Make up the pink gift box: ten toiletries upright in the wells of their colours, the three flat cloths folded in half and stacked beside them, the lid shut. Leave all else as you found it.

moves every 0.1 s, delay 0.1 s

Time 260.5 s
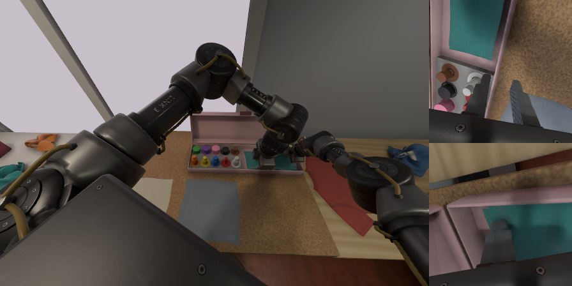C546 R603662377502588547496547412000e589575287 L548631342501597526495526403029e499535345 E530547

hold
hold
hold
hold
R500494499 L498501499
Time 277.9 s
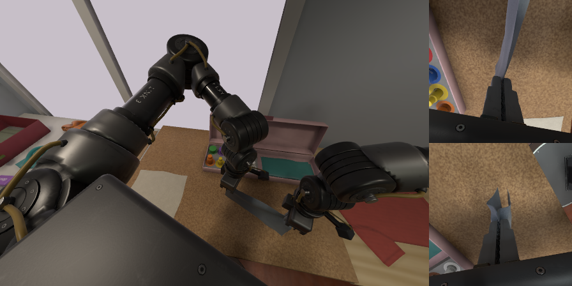C546 R558628284502600503445503417002e612532274 L516628312501600503445503417002e485532354 E530547

B500500461
B500500477
L498500501
hold
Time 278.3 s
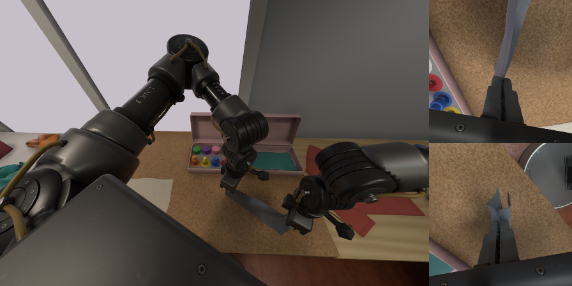C546 R558628284502600503445504417002e610532276 L516628313501600503445503417002e482532354 E530547

hold
hold
R500500500
hold
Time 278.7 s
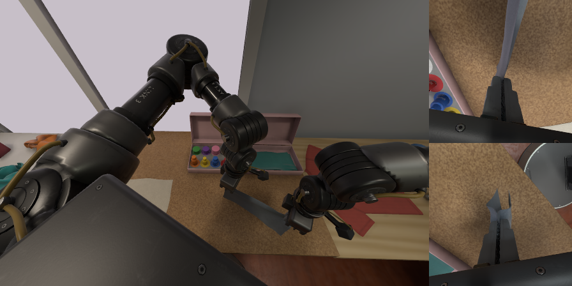C546 R558628284502600503445503417002e611532276 L516628313502600503445503417002e482532354 E530547

hold
hold
hold
hold
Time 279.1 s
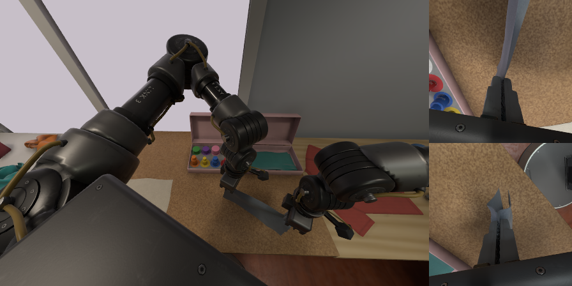C546 R558628284502600503445503417002e611532276 L516628313502600503445503417002e482532354 E530547

hold
hold
hold
hold
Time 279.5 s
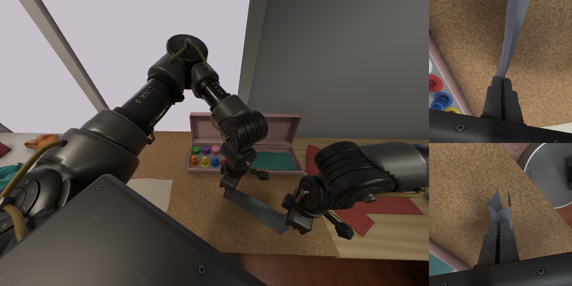C546 R558628285502600503445503417002e611532276 L516628313502600503445503417002e482532354 E530547

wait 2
R503499502500499500500 L502499501500499500500
R505499505501498500500 L505498502501498500500
R508498508501497500500 L508497504502496500500
R510497510501497499500 L510497505502496499500
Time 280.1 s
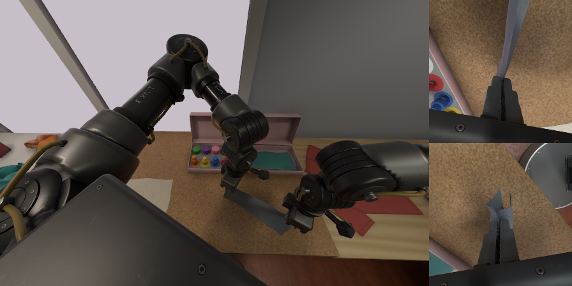C546 R559627286502600504446504416002e612532275 L517627313502600504447504416002e483531353 E530547

R513497512502496499500 L512496506502495499500
R514497514502495499500 L513496506502494499500
R516496517502494500500 L515495507503493499500e510487492
R518495518503493500500 L517495508503492499500e512482489
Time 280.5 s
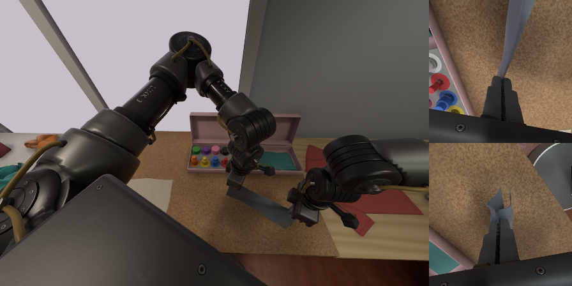C546 R565626291503600506452506413002e616531271 L522626316502600506454507412002e486529351 E530547

R520495520503493499500 L519494509503491499500e513483488
R522494522503492499500 L520493510503490499500e512490490
R523494524503492499500 L521493512504490499500
R523494524504491499500 L523493513504489499500
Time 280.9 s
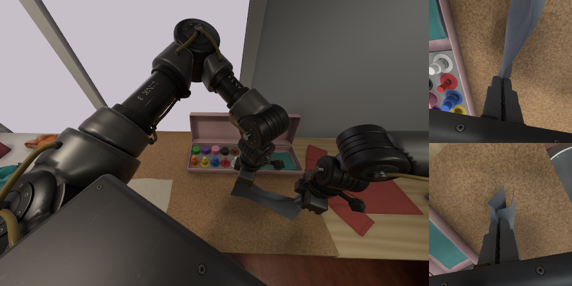C546 R573624299502599510461510408002e621530267 L530623320502599511466511407002e490524347 E530547

R523494524504491499500 L524492513505489498500
R524494523504491499500 L524492514505489498500
R524494523504492499500 L522493517505488499500
R523494524504492499500 L519494520504489499500e512492489
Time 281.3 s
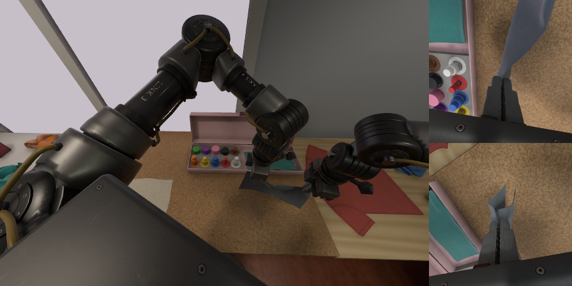C546 R583622309502599515473515405002e625530262 L539620325502598518481518404002e496523343 E530547

R522494526503491499500 L515495523505492499500e509488489
R521494526503491499500 L512496526506496498500e506489491
R518495528504493499500 L508497528506498499500
R515496530505494499500 L505498529506498499500
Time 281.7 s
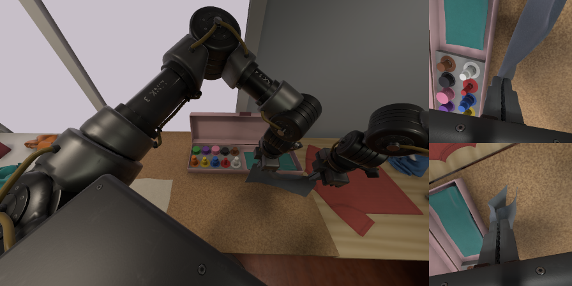C546 R592619319501598519485519403002e626530261 L546619335501597525491525404002e498519340 E530547

R510498532505496499500e494500507 L503499530506498499500
R508498533506497499500 L502500530505498499500
R505498535506498498500 L502500530505498499500
R504499535506498498500 L502500529506498499500
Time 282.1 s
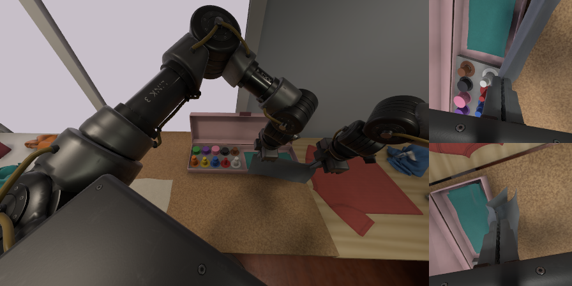C546 R597619332501596526491526404002e623531264 L547619346502595532494532405002e498520341 E530547

R503499535506498499500 L501500530506498499500
R503499535506498499500 L501501530506499500500
R503500535506498499500 L501501529505499500500
R502501535506498499500 L500502528504500500500
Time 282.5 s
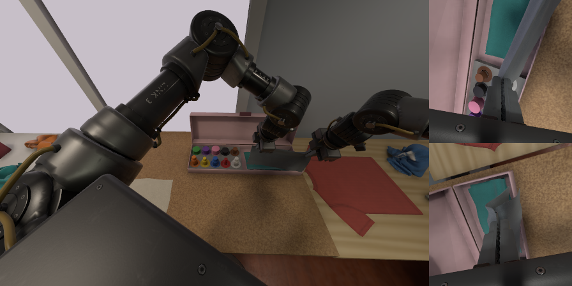C546 R598618346502594533494533406002e618533270 L549619358502592539496539408002e497522342 E530547

R502501534506499499500 L500502528504500500500
R501502533506500499500 L500503526504500500500
R501502532506500500500 L500504524504500500500
R501504531505500500500 L500505522504500499500
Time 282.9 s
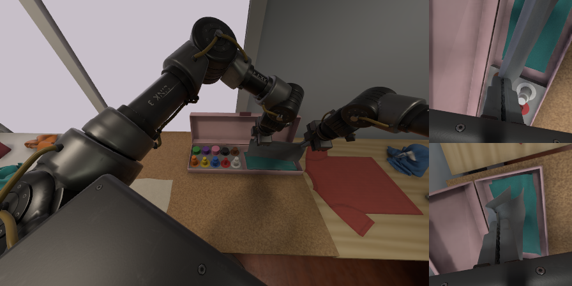C546 R599619360502591541496541409002e613537276 L549620369502590543496543410002e497525344 E530547

R501505529504501500500 L501507520503500500500e498513505
R500506527504501499500 L500508518503500500500e498516506
R500508524504500499500 L500508516e500516505
R500509521504500500500 L500508514502500500500
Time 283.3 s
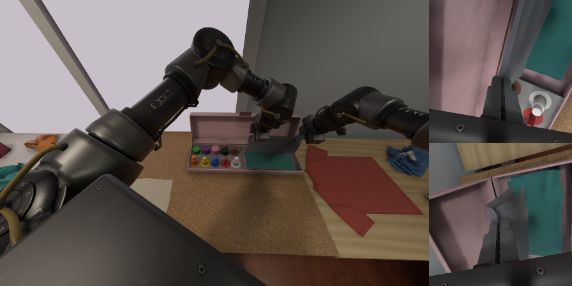C546 R600621372502589545496545411002e605542282 L549623378502588547496547412002e496531346 E530547

R500510517 L500508511502500500500
R500511515502500500500 L500509510
R500510513 L500508509
R500509511502500500500 L500507508501500499500e499512504
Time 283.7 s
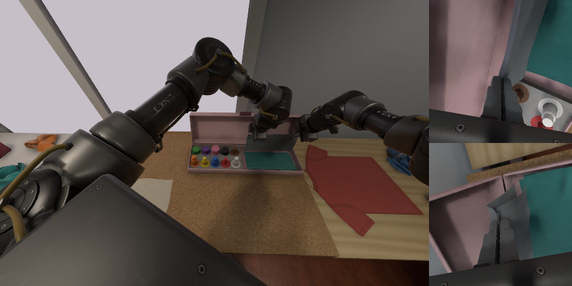C546 R600625379502588548496548412002e599548286 L549626383502587549496549413002e496534347 E530547

R500508509 L500506506e499509503
R500508507 L500506505501500500500e500509502
R500506505501500499500 L501504504
R500503504 L500503503
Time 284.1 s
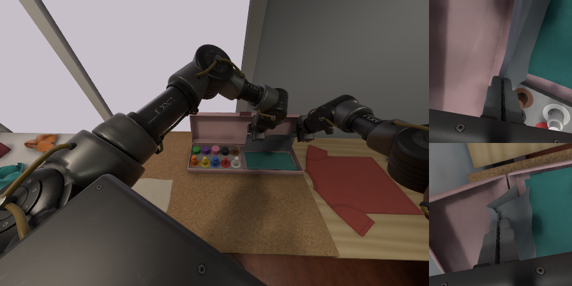C546 R600629383502587549496549413002e595552288 L550629385503587550496550413002e496538347 E530547

R500502502
hold
L500500499
hold
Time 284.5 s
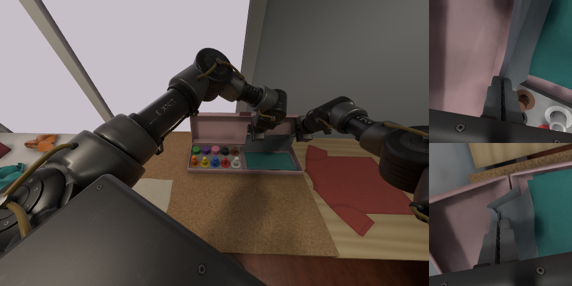C546 R600630383503587550497550413002e594553288 L550630386503587550496550413002e496538348 E530547

hold
L500500500
R500500500
hold
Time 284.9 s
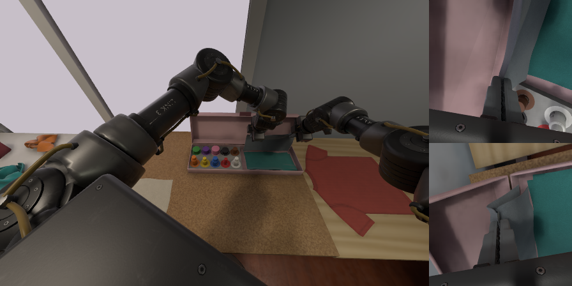C546 R600630383503587550497550413002e594553288 L550630386503587550496550413002e496538348 E530547

hold
hold
hold
hold
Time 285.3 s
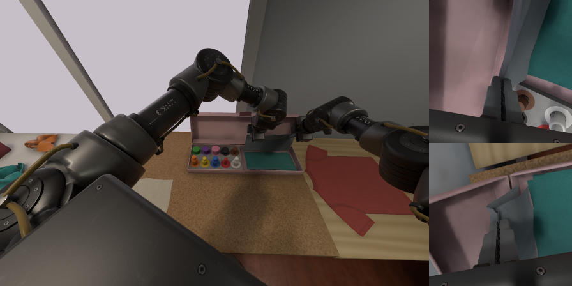C546 R600630384503587550497550413002e594553288 L550630386503587550496550413002e496538348 E530547

hold
hold
R500503499 L500503499
R500506497 L500506498
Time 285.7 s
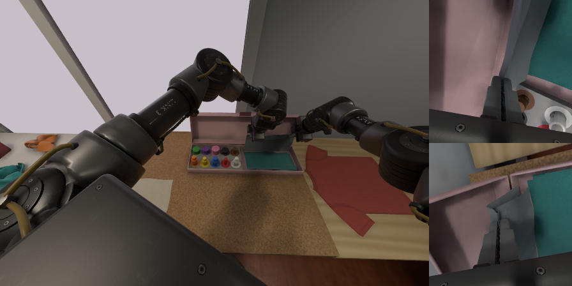C546 R600630384503587550497550413002e594553288 L550630386503587550496550413002e496539348 E530547

R500510496 L500509496
R501510495 L500510495501500500500
R500511493501500500500 L500511492
R500510491 L499511490501500500500
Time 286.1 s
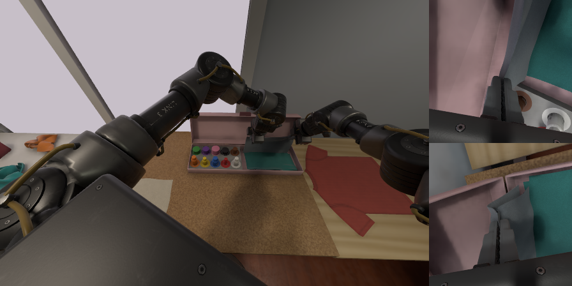C546 R601634382503587550497550413002e597554287 L550634384503586550496550414002e497541347 E530547

R500511490 L499510490
R500510489501500501500 L500510490501500500500
R500510489 L500510490
R500510490501500500500 L500510489501500500500
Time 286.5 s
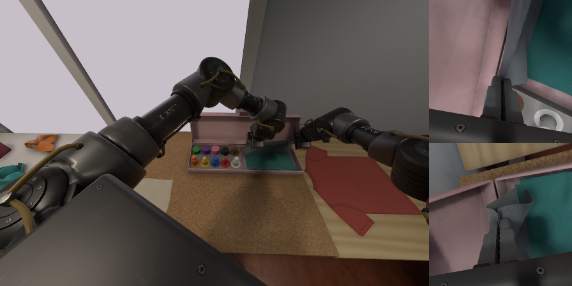C546 R600638378502586551496551414002e603556283 L550638380503586551496551414002e498544347 E530547

R500510490501500500500 L499510489
R499509490501500500500 L499510490501500500500
R499509490501500500500 L499510490
R499509490501500500500 L500510490501500500500
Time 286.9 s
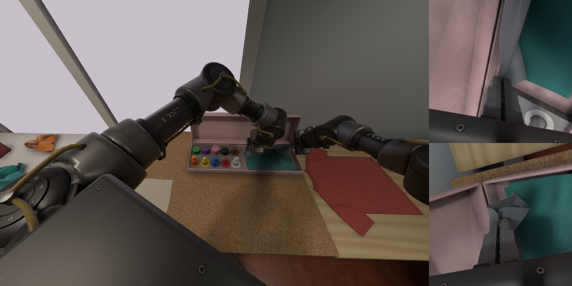C546 R600642374502585552496552415002e607557281 L549642376503585552496552415002e499547346 E530547

R500510489 L500510490
R500510489501500500500 L500509490501499500500
R500511490 L500509490
R500510490 L500510489501500500500
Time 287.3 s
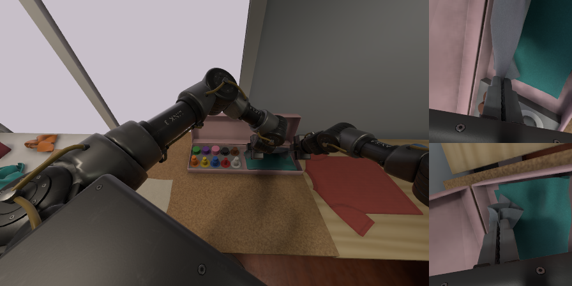C546 R600646369502585553496553415002e611559278 L549646372503585553497553415002e501550345 E530547

R500510490 L499511489
R500510490 L499510490
R500510490501500500500 L499510490
R499510490 L500510490
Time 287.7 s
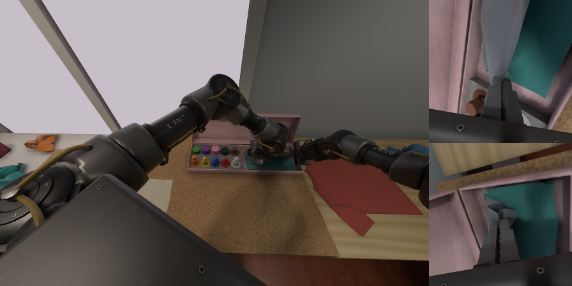C546 R600650365502585553496553416002e614561276 L549650368503584553497553416002e503553344 E530547

R499510489 L500510490501500500500
R500510490 L500509490
R500509491 L499509490
R500508491501500500500 L499508491
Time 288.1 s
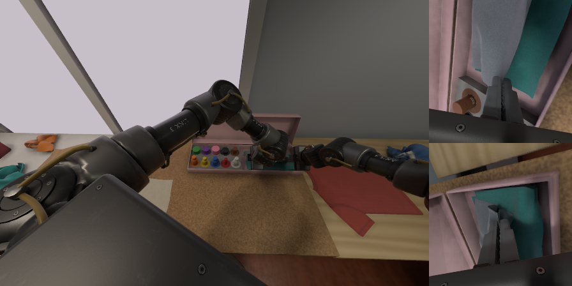C546 R599654361502584554496554416002e616563273 L549654363503584554497554416002e504557342 E530547

R500507492 L499507492
R500506493 L500506493
R500505494 L500505494
R500504495 L500504495
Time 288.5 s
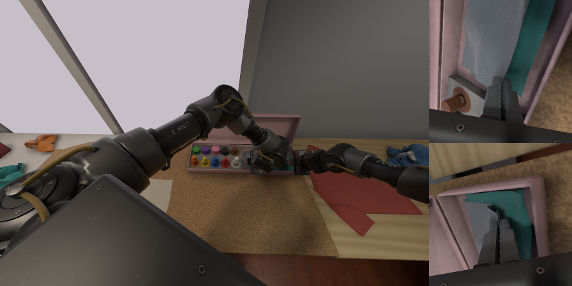C546 R599657358502584555496555416002e618565272 L549657360503584554497554416002e505559341 E530547

hold
hold
hold
hold
R500496502 L500497502
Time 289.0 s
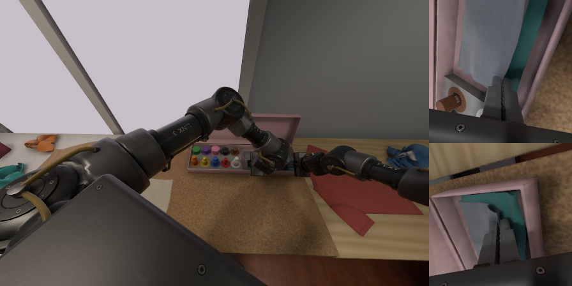C546 R599658357502584555496555416002e618565271 L549658359503584554497554416002e506559341 E530547

R500493504 L500494504
R500490506 L500490506
R499489507 L499489507
R500487508499500500500 L499486508
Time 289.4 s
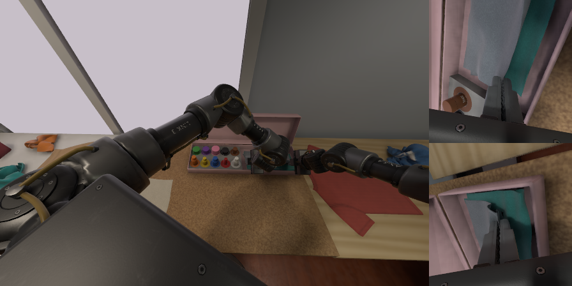C546 R599655359502584555496555416002e618563272 L549655362503584554497554416002e505557342 E530547

R500485509 L500484510e497485504
R500483511 L500483511
R500482511 L500483511499500500500
R500481512 L500482511
